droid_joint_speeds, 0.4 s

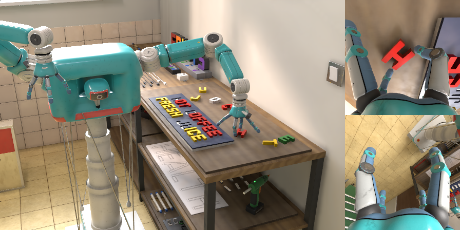R joints 141 70 -111 113 -47 82 147, 359 -217 323, 0 0 -100, 0 100 0, 126, tips 0 -73 123, 72 0 123, 0 72 123, -72 0 123. L joints 65 99 -90 93 -76 62 -41, 376 588 34, 1 0 -100, 70 -71 1, 68, tips 0 41 123, 96 0 108, 0 -41 123, -97 0 108. Torso joints 439. Base. Camera 1844 -268 844, -86 31 -40, 35 94 -2

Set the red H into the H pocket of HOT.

[0.00, 0.00, 0.00, 0.00, 0.00, 0.00, 0.00, 0.00, 0.000, 0.000, 0.000, 0.000, 0.000, 0.000, 0.000, 0.000, 0.000, 0.000, 0.000, 0.000, -0.01, -0.01, 0.00, -0.01, 0.00, -0.02, 0.00, 0.54, 0.000, -0.018, -0.001, 0.005, 0.000, -0.005, 0.000, 0.020, 0.000, -0.004, 0.000, -0.004, 0.000, 0.000, 0.000, 0.000]
